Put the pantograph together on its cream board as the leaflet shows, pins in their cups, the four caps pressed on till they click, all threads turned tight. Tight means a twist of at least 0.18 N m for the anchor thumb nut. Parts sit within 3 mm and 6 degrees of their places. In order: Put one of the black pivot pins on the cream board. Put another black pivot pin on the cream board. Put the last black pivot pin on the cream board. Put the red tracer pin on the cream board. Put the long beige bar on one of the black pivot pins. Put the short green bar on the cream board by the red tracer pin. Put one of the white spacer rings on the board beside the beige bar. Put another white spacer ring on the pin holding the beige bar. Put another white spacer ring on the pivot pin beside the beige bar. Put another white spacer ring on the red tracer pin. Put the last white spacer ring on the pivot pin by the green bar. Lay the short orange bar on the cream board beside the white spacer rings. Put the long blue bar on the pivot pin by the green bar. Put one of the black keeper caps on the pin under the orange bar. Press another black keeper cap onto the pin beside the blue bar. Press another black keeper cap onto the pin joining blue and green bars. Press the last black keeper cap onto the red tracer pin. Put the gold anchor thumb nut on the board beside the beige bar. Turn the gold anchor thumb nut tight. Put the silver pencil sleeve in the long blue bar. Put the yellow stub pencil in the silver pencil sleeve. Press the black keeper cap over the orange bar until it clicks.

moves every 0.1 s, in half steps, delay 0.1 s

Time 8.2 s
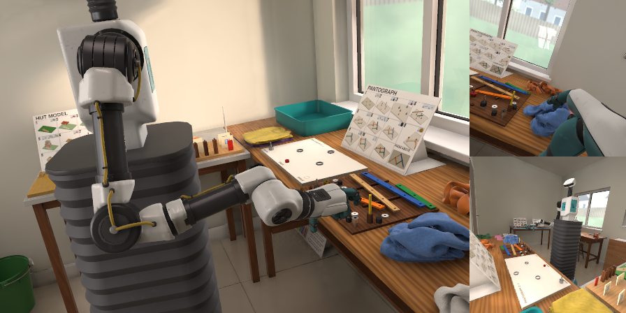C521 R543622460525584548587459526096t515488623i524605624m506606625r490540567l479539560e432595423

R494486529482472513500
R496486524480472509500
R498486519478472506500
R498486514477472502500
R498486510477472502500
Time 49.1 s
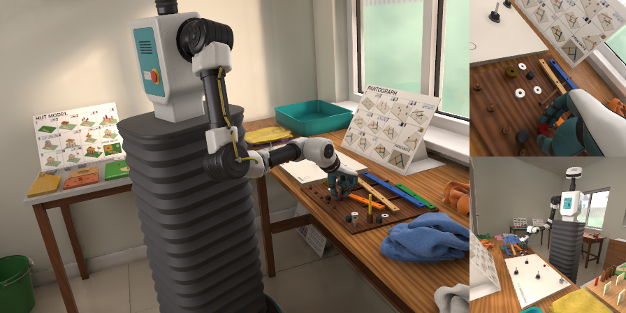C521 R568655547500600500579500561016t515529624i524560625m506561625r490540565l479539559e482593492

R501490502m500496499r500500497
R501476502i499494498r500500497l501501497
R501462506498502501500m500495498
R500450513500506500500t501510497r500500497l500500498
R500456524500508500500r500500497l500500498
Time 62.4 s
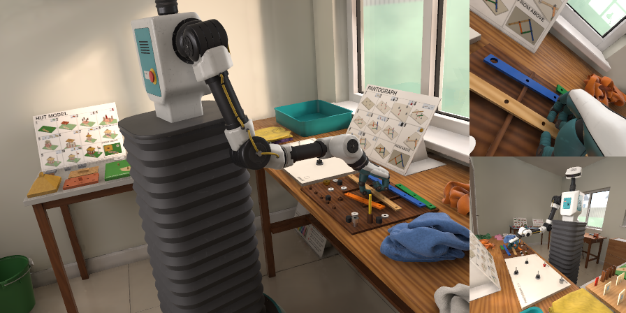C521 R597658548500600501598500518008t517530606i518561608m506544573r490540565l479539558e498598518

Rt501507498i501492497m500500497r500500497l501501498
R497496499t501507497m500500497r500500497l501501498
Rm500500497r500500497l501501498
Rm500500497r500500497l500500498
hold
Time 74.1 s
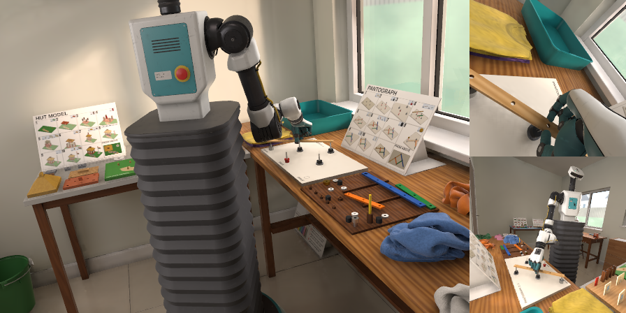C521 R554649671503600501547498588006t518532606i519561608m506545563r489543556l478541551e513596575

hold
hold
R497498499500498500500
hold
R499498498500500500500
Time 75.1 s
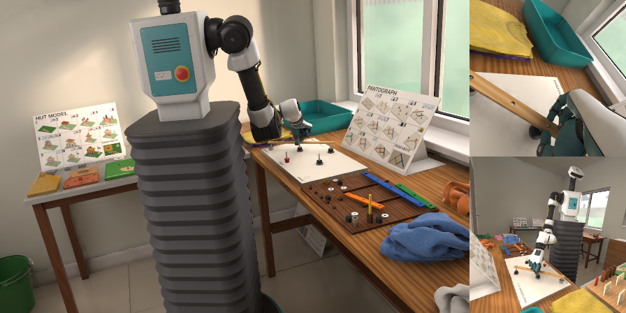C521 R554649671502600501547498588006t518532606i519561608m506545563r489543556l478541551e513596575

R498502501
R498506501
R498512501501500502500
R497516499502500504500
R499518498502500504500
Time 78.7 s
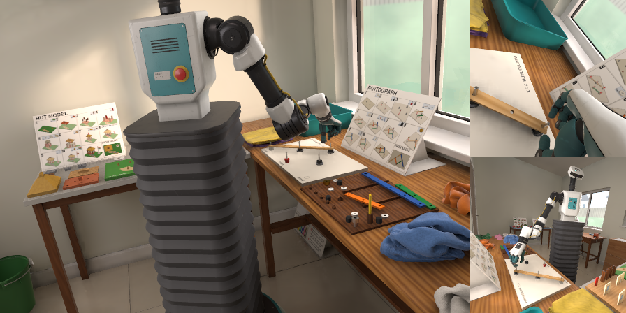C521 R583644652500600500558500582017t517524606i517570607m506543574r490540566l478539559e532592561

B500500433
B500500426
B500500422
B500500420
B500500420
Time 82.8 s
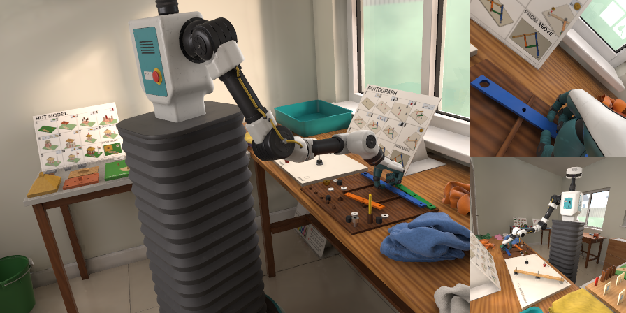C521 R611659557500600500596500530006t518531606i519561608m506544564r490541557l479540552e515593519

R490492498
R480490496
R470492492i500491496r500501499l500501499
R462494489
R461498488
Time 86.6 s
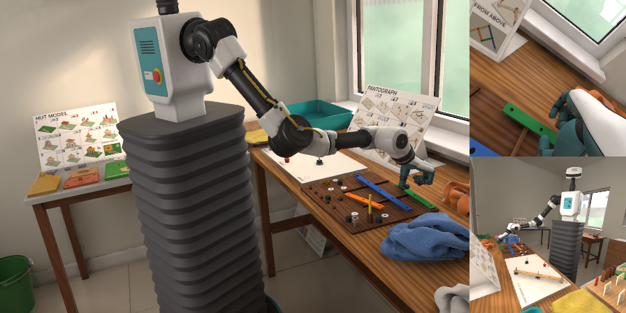C521 R624650534497600508596500529018t517524607i517570608m506544574r490540566l479539560e526584503

R500496500
hold
hold
R495518504
R496538506
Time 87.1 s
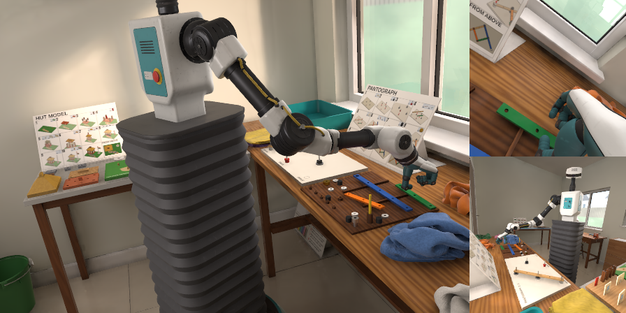C521 R625650534498600509596500529018t517524607i517570608m506544574r490540566l479539560e527583503

R494548507
R498538505t500505500i500495500
R497522504
R498510501i500495500
Ri500495500
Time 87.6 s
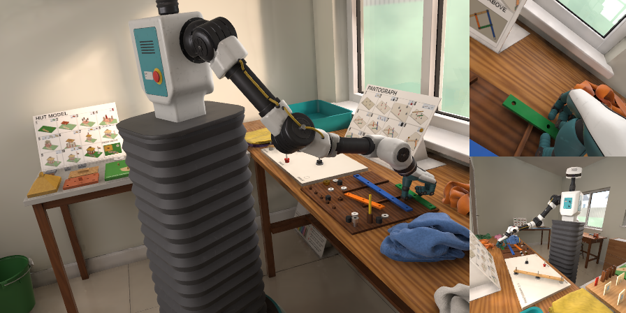C521 R625659535497600509596500529012t517528607i517566608m506544574r490540566l479539560e528584509

Rt500501500i500495500
Rt500502500i500495500
Rt500503500i500497500
Rt500501499i500498499
Rt501504497i501495497m500500497r500500498l500500498
Rt501506496i502493495r500500497
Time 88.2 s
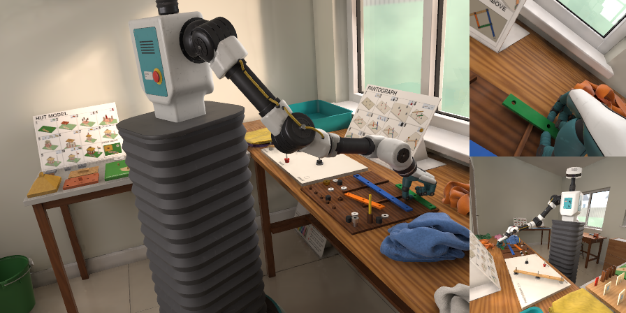C521 R625659535498600509596500529008t517530607i518562609m506544574r490540566l479539560e528584510

R498490501i501493496m500500497l501500497
R496476502t500507498i501492497m500500497r500500497
R497458499m500500497r500500497l501500498
R497440499497498499500m500500497l500500498
R487428506497496499500i502491496m500500497r500500497l500500498
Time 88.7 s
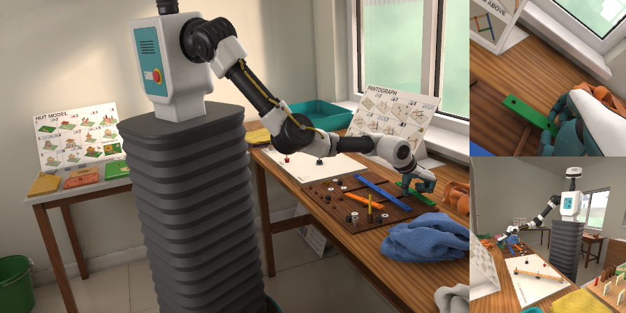C521 R625656535498600508596500529006t518531606i518561608m507544569r491540562l480539556e527584508

R468420517497494499500
R439436531497492499500m500500497r500500497l500500498
R415462545496490500500
R395486554496488500500m500500497r499501498l500501498
R391496559496488500500
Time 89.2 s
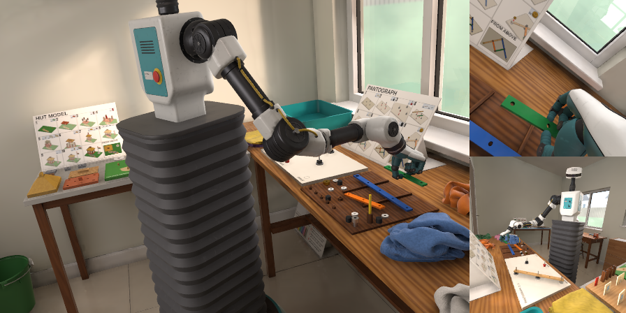C521 R613642541499600505594500535006t517531607i519561608m507544565r491540558l479540553e517586495

R392498558496488500500
R392500558497490499500m500501499r500502499l500501499
R395500554497490499500
R402498551497492499500
R415496545497492499500
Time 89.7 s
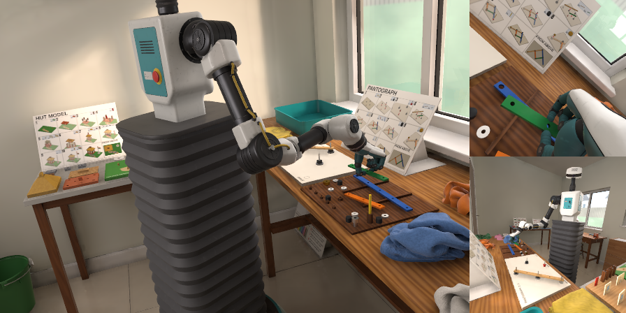C521 R590642552500600502591499542007t517531607i519561608m507545563r490542556l478541551e502592496

R431498537497494499500
R453500527498496501500
hold
R494498505
hold
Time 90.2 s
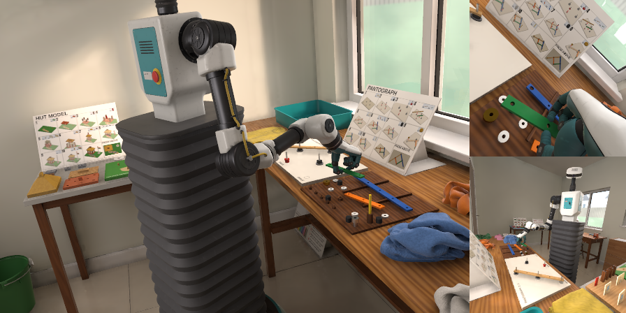C521 R576642560500600500589500546007t517531607i519561608m507545563r490542556l478541551e489597503

hold
hold
hold
R500498504
hold
hold
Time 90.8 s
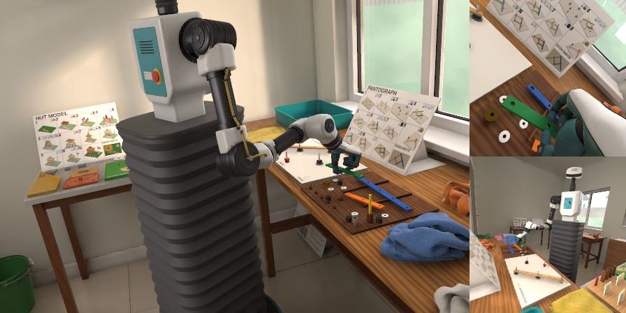C521 R576642560500600501589500546007t517531607i519561608m507545563r490542556l478541551e489597503

R499498503
Rt502507496r500501499
hold
hold
B500500507
B500500518
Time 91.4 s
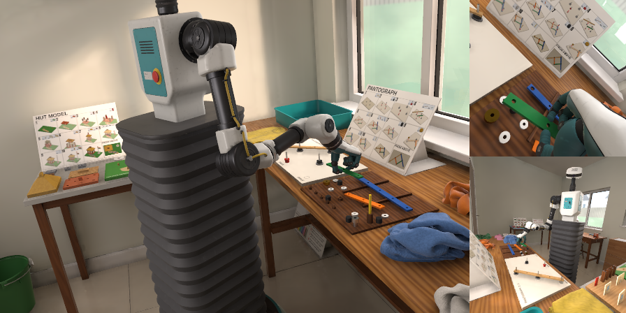C521 R576642560500600500589500546007t519532606i519561608m507545563r490543556l478541551e489597503

B500500532
B500500545
B500500557
Rt500506497 B500500566
B500500573
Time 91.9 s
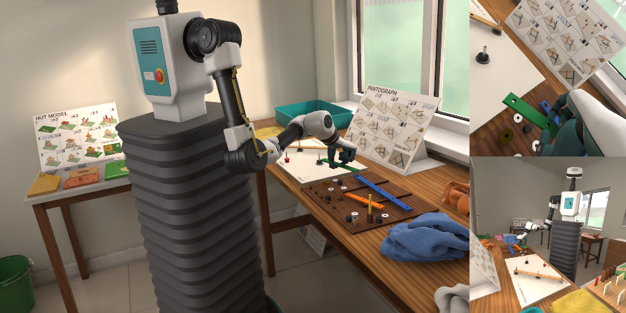C521 R575642576500600501582500557006t519532606i519561608m507545563r490543556l478541551e496597509

B500500577
B500500579
B500500578
B500500575
B500500569
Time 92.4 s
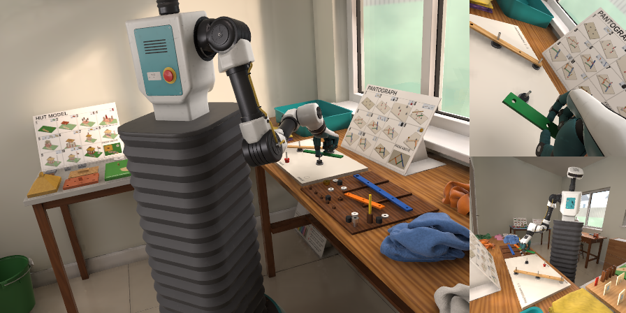C521 R565642612500600500562500579006t519532606i519561608m507545563r490543556l478541551e510597526

B500500561
B500500550
B500500538
B500500524
hold
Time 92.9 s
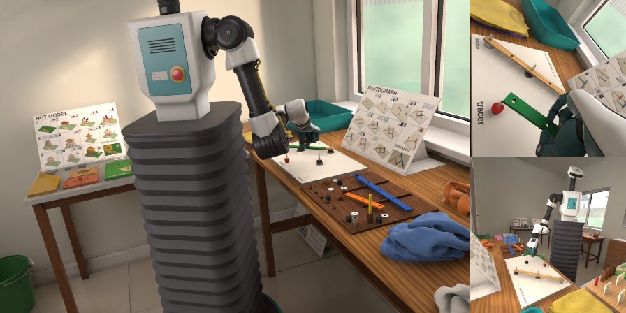C521 R553642632500600500546500589006t519532606i519561608m507545563r490543556l478541551e515597536

hold
hold
R496510502501496497500 B500500500
R495522503501494497500
R494526501501494497500
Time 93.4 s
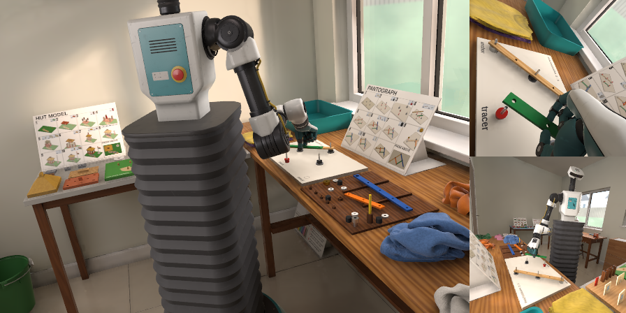C521 R552642633500600501545499589006t519532606i519561608m507545563r490543556l478541551e514597536

R496520502
R498516501t499506497i501491495
R498514501
R498508501
hold
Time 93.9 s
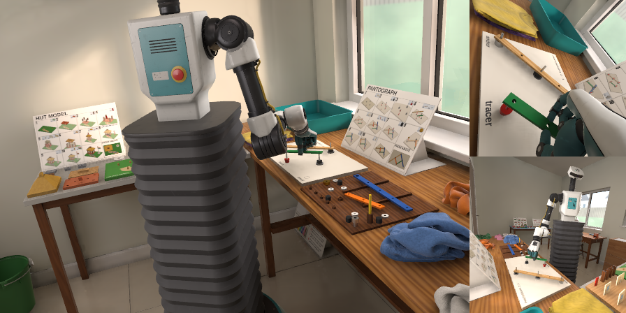C521 R552648633501600501542499591006t518532606i518561608m507545563r490543556l478541551e513597536

hold
hold
R498508501
R498516501
R498522501
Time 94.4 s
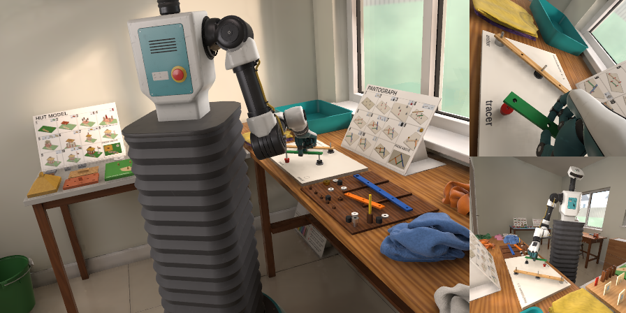C521 R552650633501600501542499591006t518532606i518561608m507545563r490543556l478541551e512598537

R499518503
R498518501
R497520499t500504498i501493497
R498512501t500501499i501497499
Rt500499500i500501500
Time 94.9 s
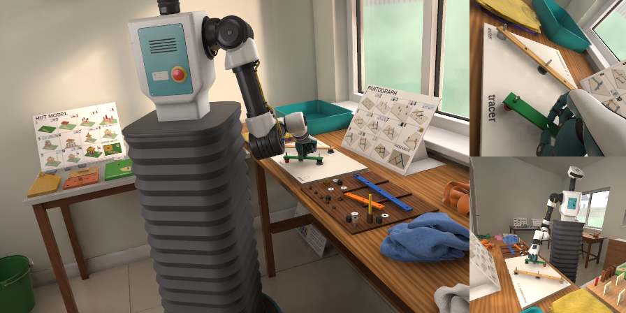C521 R552654633501600501542499591007t518532606i518561608m507545563r490543556l478541551e511598537

Rt500497500i500503499
Rt499495500i499504499
Rt499494500i499505499m500499505r500498504l500500503
Rt499497500i499504500m500499506r500499504l500499503
Rm500500506r500498507l501498506
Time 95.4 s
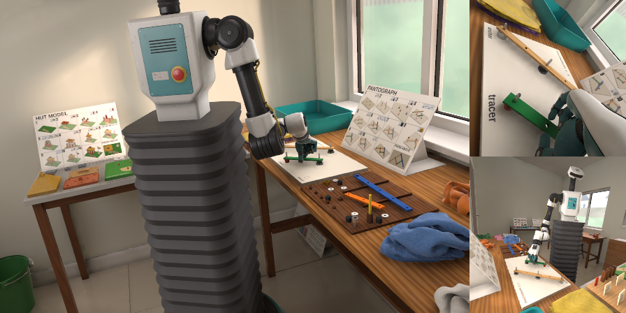C521 R552654633501600501542499591015t517526606i517567607m507544565r490542558l478541552e511598537

Rt500501500i500500501m500500506
Rm500500505r500500504l500500503
R498496501m500499504r500500502l500500502
R498492501r500500502l500500502
R498482501t500498500i500502500
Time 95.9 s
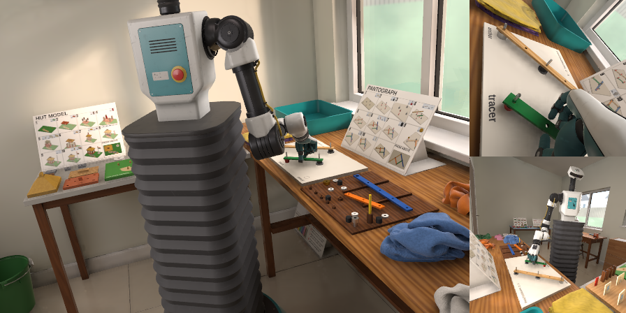C521 R552654633501600501542499591015t517526606i517568608m507543573r490541564l479540558e511598537

R498470501r500500502
R502458499500502500500m500500501
R506450495498506501500
R516456488498508501500
R526472481498510501500
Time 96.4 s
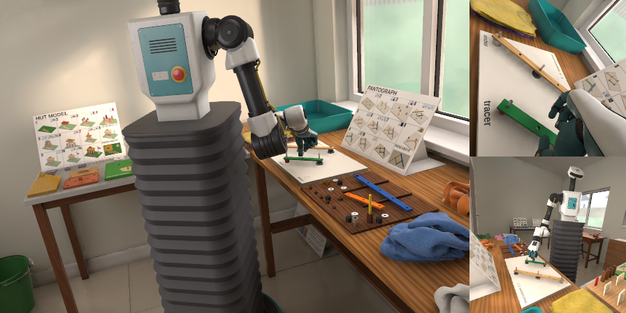C521 R553646633501600501545499590017t517524606i517569608m507543574r490541566l479539559e513597536

R526488481
R516496488498504501500
hold
hold
hold
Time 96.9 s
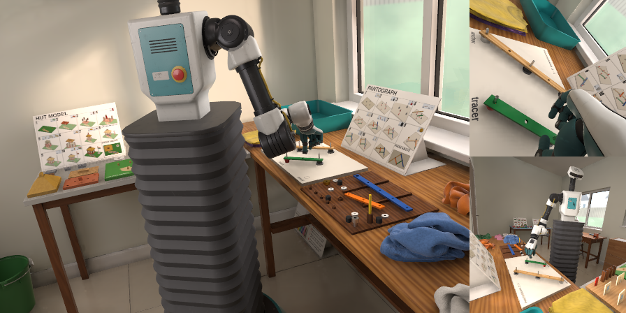C521 R557644629500600500548500588017t517524606i517569608m507543575r490541566l479539559e519595533

hold
hold
B500500493
B500500480
B500500465
B500500452
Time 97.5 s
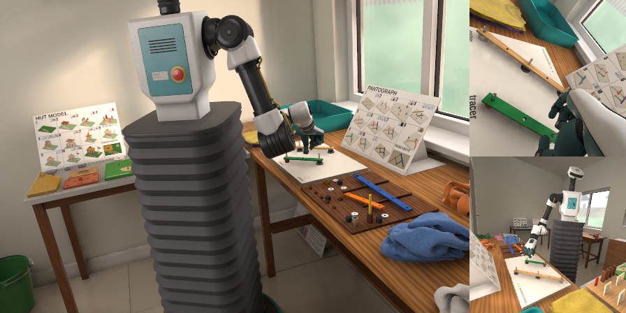C521 R558644627500600500550500586017t517524606i517569608m507543575r490541566l479539559e518595531

B500500441
B500500432
B500500426
B500500424
B500500424
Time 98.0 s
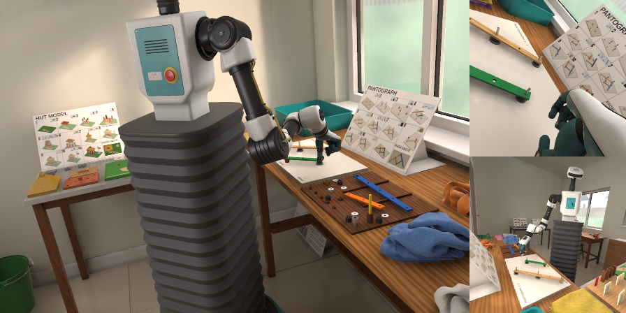C521 R571644599500600500570500572017t517524606i517569608m507543575r490541566l479539559e508595514

B500500427
B500500434
B500500442
B500500455
B500500469
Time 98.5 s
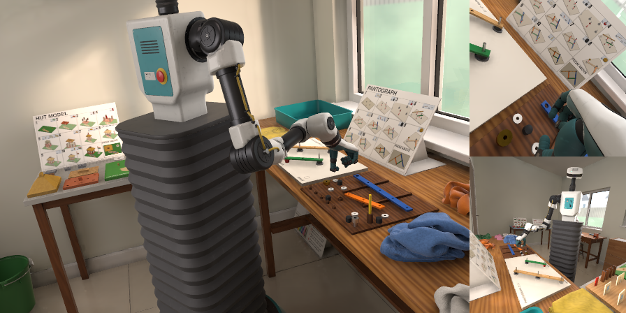C521 R577644571500600500584500555017t517524606i517569608m507543575r490541566l479539559e498595504

B500500484
hold
hold
R499502503 B500500500
R496520506
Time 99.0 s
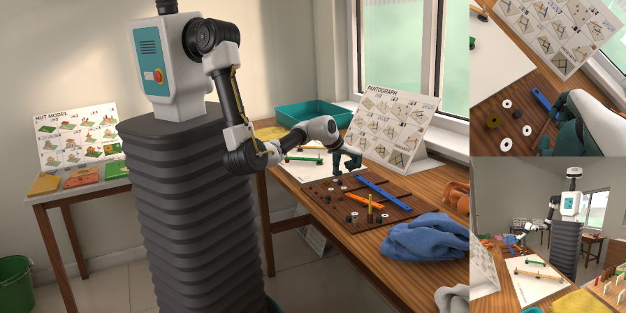C521 R577644564500600500587500550017t517524606i517569608m507543575r490541566l479539559e494595501

R494542512
R493558514
R495564513
R497556508
R498544505t500505500i500495500
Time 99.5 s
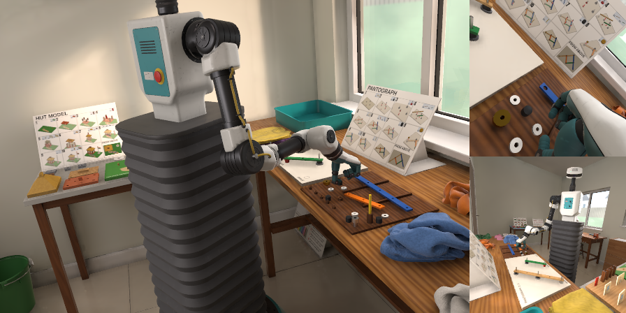C521 R577656566500600500587500549017t517524606i517569608m507543575r490541566l479539559e491597508

R498524501
R498512501i500495500
Rt500502500i501495500
R498500501i501495500
Rt500502500i501495500
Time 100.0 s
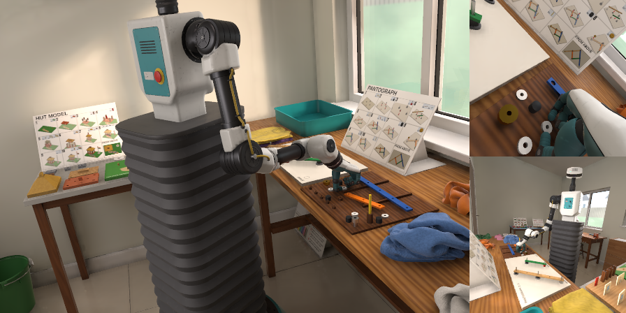C521 R577660566500600500587500550009t517529607i518564608m507543575r490541566l479539559e491598509

Rt500503500i500495500
Rt500499500i500499500
Rt500501498i500497498m500500498r500500498l500500499
Rt501503498i501497498m500500497r500500497l500500497
R498498501t501504498i501496498m500500497
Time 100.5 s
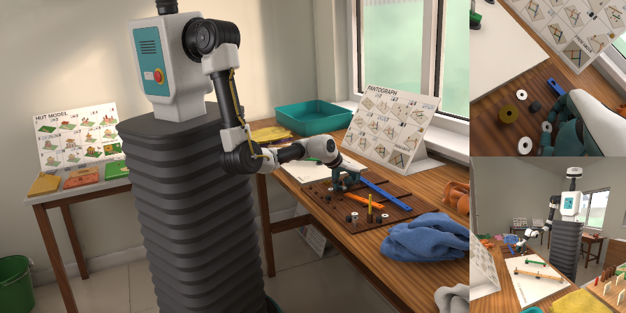C521 R577660566500600500587500549008t517529606i518561608m507543574r490541566l479539559e491598509

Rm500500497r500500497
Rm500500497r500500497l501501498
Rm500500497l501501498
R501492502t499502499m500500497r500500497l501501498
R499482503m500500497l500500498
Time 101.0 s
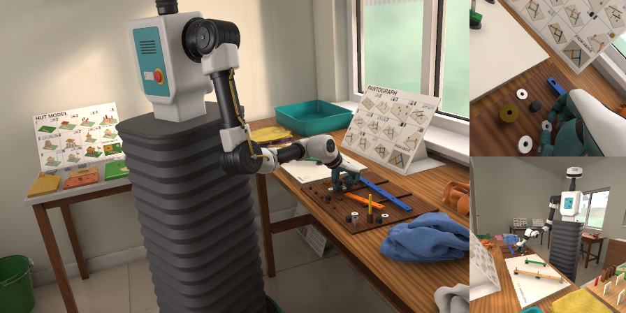C521 R576660566500600500587500549006t518531606i518561608m507543569r491541561l479540555e491598509

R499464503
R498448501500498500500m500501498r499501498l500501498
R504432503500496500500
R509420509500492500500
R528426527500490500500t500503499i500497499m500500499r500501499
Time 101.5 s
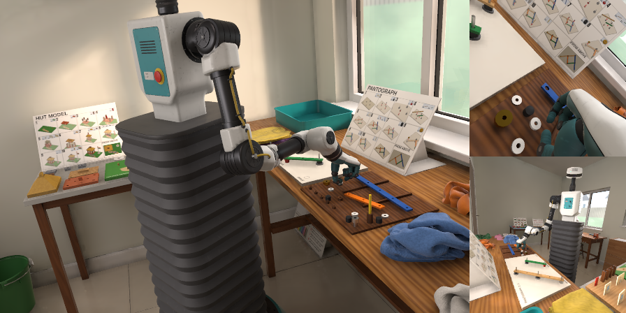C521 R577650566500600500586500551003t517533605i519557606m507544565r490541558l479541552e493596505

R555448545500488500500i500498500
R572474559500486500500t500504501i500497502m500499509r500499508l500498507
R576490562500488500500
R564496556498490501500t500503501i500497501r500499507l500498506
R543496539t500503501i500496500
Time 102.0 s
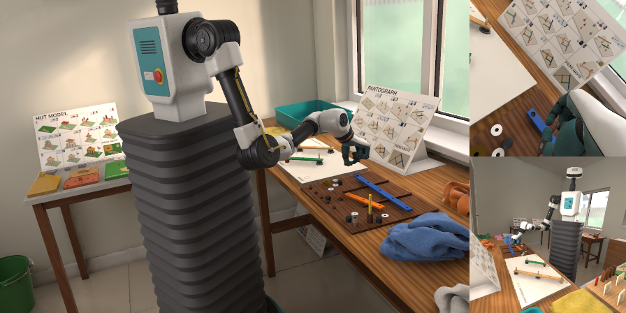C521 R589642576500600500581500558000t517537606i519554608m507543572r490540564l479540557e505597514

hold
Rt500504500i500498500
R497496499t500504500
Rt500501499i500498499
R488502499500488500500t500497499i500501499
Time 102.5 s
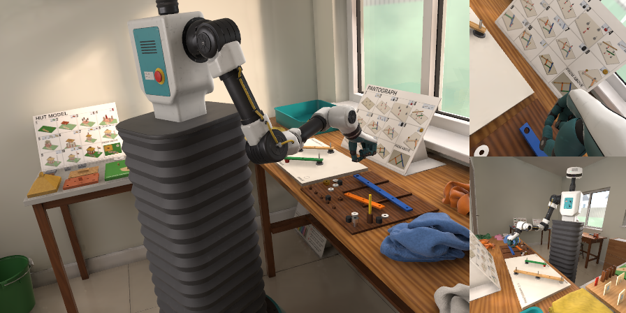C521 R594641581500600499580501560000t517540607i519552608m507543574r490540566l478539559e510596521

R476508496500474500500t500491500i499509500
R465510492500464500500t499486500i498515500
R464510490500460500500t500490499i498516500
R467510491500460500500t500492500
R471510494500460500500
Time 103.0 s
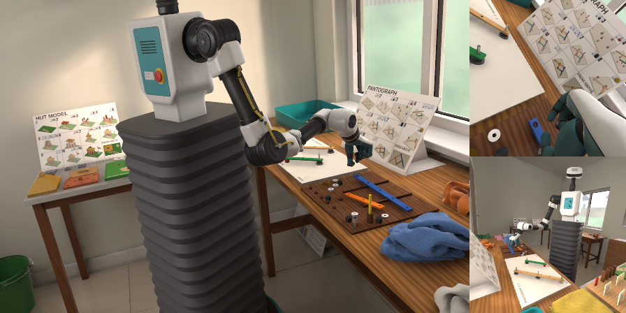C521 R589644579500600499566501575011t517528606i517565608m507543574r490540566l478539559e509596515

R471508496500460500500i500501500
R473506495502460499500t500499500
R472508493501460502500
R472510493501460502500
R472510493501460502500
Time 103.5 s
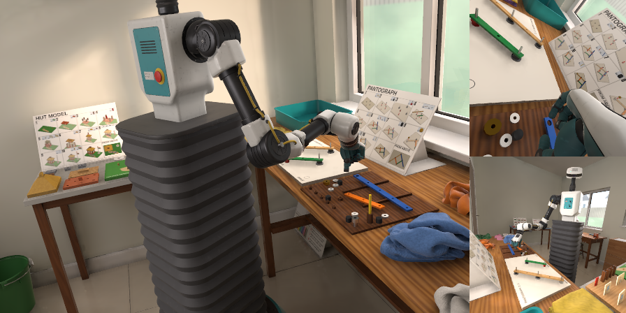C521 R582647577500600499535501594017t517524606i517570608m507543574r490540566l478539559e511593508

R472508493500462500500
R471508494500462500500
R469508495500460500500
R468512493501460502500
R467512491501462502500
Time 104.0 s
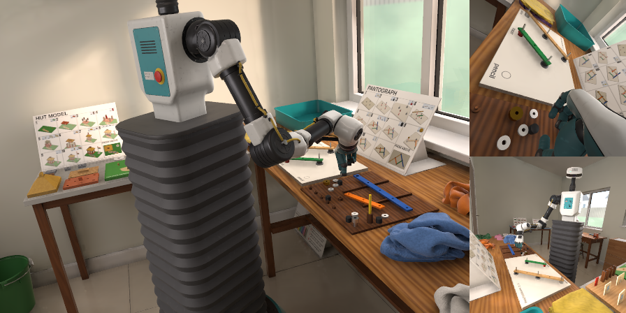C521 R576649576501600500507500600017t517524606i517570608m507543574r490540566l478539559e513592506

R475508494501472502500
R486502498500486500500
hold
hold
hold
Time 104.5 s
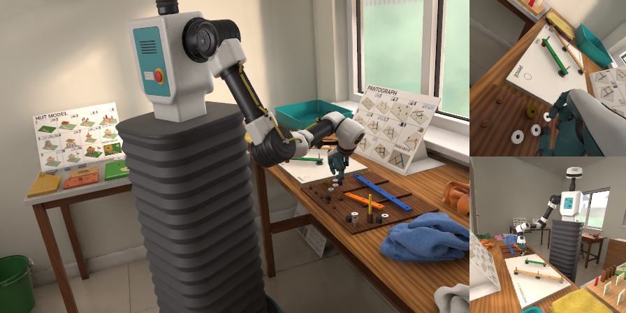C521 R572651575500600500487500599017t517524606i517570608m507543574r490540566l478539559e514591505

R496520502
R495540503
R495548503
R496538502t500505500i500495500
R498524501
R498512501i501495500
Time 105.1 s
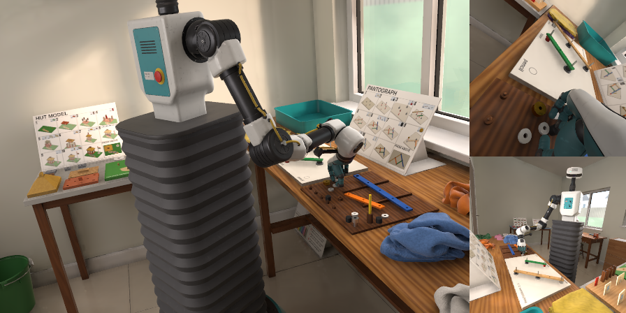C521 R571660575500600500487500599014t517527606i517567608m507543574r490540566l478539559e512593509

Ri501495500
Rt500501500i500495500
R500500500t500501500i500495500
Rt500503500i500499500
R499498498t500500499i500498499
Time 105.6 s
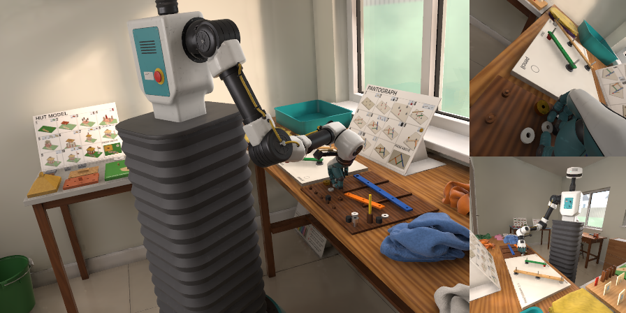C521 R571660575500600500487500599008t517530607i518562608m507543574r490540566l478539559e512593510

Rt501502498i501497498m500500497r500500497l501501498
Ri501496498
Rt501503499i501496499m500500497r500500497l501500497
Rt500503499m500500497r500500497l500500498
Rt499501500i500497499m500500497l500500498
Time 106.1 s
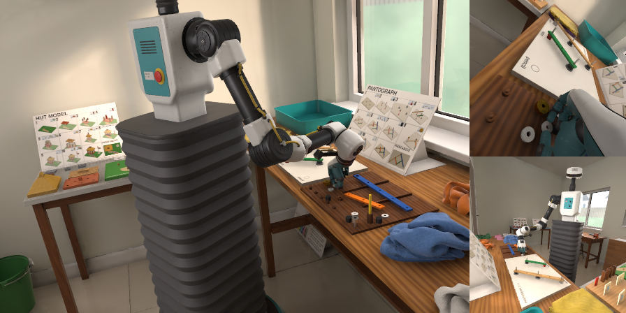C521 R571660575500600500488500599007t518531606i518561607m507543571r490540563l479540557e512593509

Rt499501499m500500497r500500497l500500498
R499492503t500502499i501496498m500500497r500501498l500501498
R499480503i501495498r500501498l500501498
R499462503500502500500t500501500i501497499m500501498
R498444501500504500500t499500499i500497499m500501500
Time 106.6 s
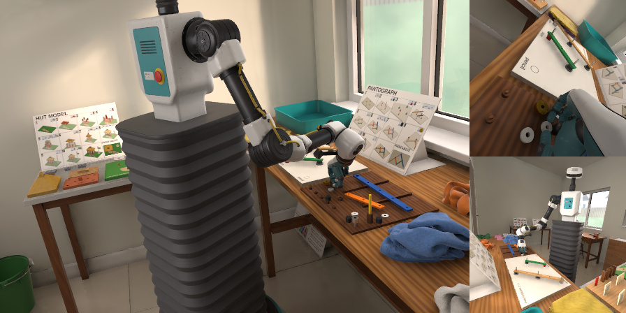C521 R571659575500600500487500599006t518531606i518561608m507543566r490541559l479540554e512593509

R502428508500510500500m500500501r500500501l500500501
R508414523500518500500m500500502
R520426548500524500500t500501499
R534454577500530500500
R543482601500532500500
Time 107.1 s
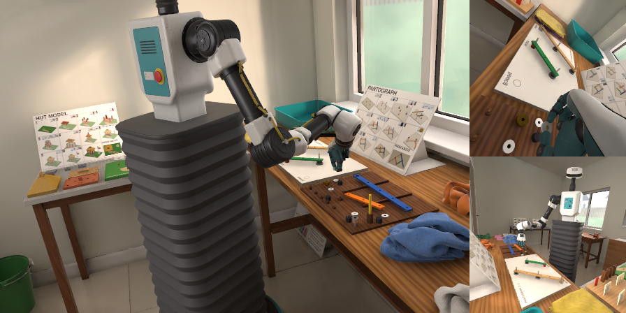C521 R574642580500600500500500600007t518530606i518561608m507544567r490541560l478541554e513593510

R548494610498532501500
R547496608500530500500
R544498598499528498500
R537498582499522498500t500503499i501496499
R530498568499516498500i501496498m500500499r500501499l501500499
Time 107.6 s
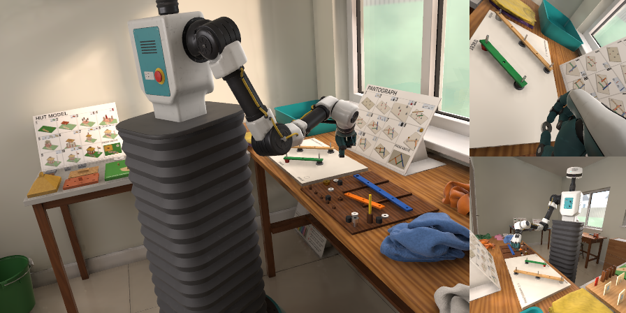C521 R584641602499600500523500597007t518530606i518561608m507544567r490541560l478541554e515595534

R520496546501510497500t500504499i501495498m500500498
R509496524r500501498l500500498
Rt499503498
Rt499502498i500497498l500501500
Rm500500501r500500501l501500501
